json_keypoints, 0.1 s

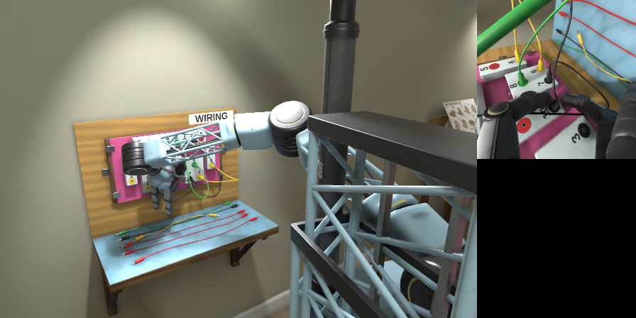R -299 841 923, 50 68 -53, -52 -25 -81, 16, tips 0 -21 158, 30 125 157, 0 19 161, -30 125 157. Base. Camera -418 -308 1342, 28 91 -29, 95 -30 -1
{"arm": {"points": [-359.9, 759.5, 987.5, -289.8, 845.4, 938.1, -308.8, 836.3, 908.6], "thumb": [0.0, -20.8, 157.9], "index": [30.3, 124.6, 157.1], "middle": [0.0, 18.7, 160.6], "ring": [-30.3, 124.9, 156.8]}, "base": [0.0, 0.0, 0.000]}

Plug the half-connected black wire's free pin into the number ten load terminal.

{"arm": {"points": [-359.2, 751.9, 989.1, -289.3, 837.6, 939.3, -307.8, 828.7, 910.5], "thumb": [0.0, -20.2, 158.1], "index": [30.3, 124.9, 157.2], "middle": [0.0, 19.0, 160.7], "ring": [-30.3, 124.1, 157.2]}, "base": [0.1, 0.0, 0.000]}
